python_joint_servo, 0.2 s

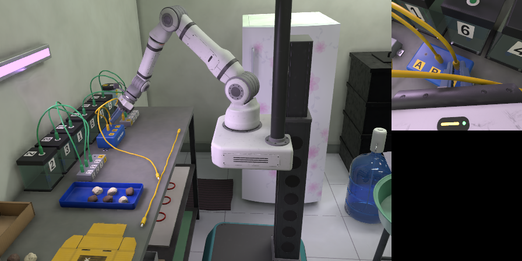R joints 22 44 105 91 36 -135, 682 -113 893, 61 38 -70, 53 -85 -1, 11. Torso joints 518. Base. Camera 7 1367 1518, 17 -90 -41, -99 -16 -5
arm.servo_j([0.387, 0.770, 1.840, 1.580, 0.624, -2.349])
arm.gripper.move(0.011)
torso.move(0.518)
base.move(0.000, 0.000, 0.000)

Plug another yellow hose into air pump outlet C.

arm.servo_j([0.381, 0.793, 1.829, 1.578, 0.607, -2.351])
arm.gripper.move(0.000)
